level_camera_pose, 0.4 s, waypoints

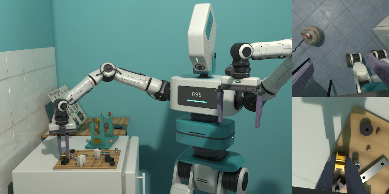R -420 579 1524, 0 100 0, 96 0 28, 21. L 341 309 1144, 0 100 0, -83 0 55, 128. Base. Camera 607, 0 18 98, 100 1 0
R395645631500600500596500528021 L585577536500600500417500555128 B500500500

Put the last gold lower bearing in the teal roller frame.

R396618633500600500595500531000
